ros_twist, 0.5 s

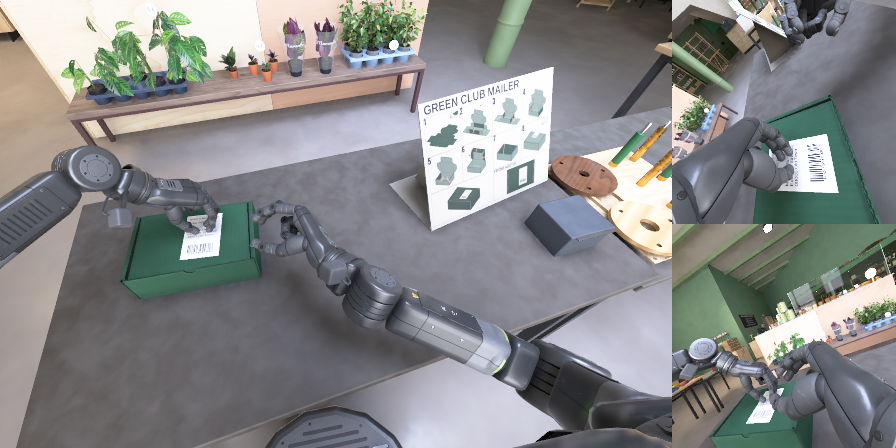R 431 57 184, 32 90 -28, 90 -21 37, 27, tips 16 26 125, 24 67 126, 6 68 125, -10 40 66, -22 40 59. L 536 195 94, 0 0 -100, -38 93 0, 10, tips 13 -35 124, 23 -60 125, 6 -60 125, -10 -41 63, -21 -39 58. Base. Head -10 48. Camera 90 -13 596, 63 -12 -77, -17 -98 1

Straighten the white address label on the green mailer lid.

right_twist: {linear: {x: -0.001, y: 0.000, z: 0.000}, angular: {x: 0.00, y: 0.00, z: 0.00}}
right_gripper: {position: 0.027}
right_thumb: {thumb_x: 0.000, thumb_y: 0.000, thumb_z: 0.000}
right_index: {index_x: 0.000, index_y: 0.000, index_z: 0.000}
right_middle: {middle_x: 0.000, middle_y: 0.000, middle_z: 0.000}
right_ring: {ring_x: 0.000, ring_y: 0.000, ring_z: 0.000}
right_little: {little_x: 0.000, little_y: 0.000, little_z: 0.000}
left_twist: {linear: {x: -0.092, y: 0.002, z: -0.003}, angular: {x: 0.00, y: 0.00, z: 0.00}}
left_gripper: {position: 0.013}
left_thumb: {thumb_x: 0.001, thumb_y: 0.002, thumb_z: 0.000}
left_index: {index_x: 0.001, index_y: -0.004, index_z: 0.002}
left_middle: {middle_x: 0.000, middle_y: -0.004, middle_z: 0.002}
left_ring: {ring_x: 0.000, ring_y: 0.002, ring_z: 0.002}
left_little: {little_x: 0.000, little_y: 0.000, little_z: 0.002}
cmd_vel: {linear: {x: 0.000, y: 0.000}, angular: {z: 0.000}}
head: {pan: 0.00, tilt: 0.00}
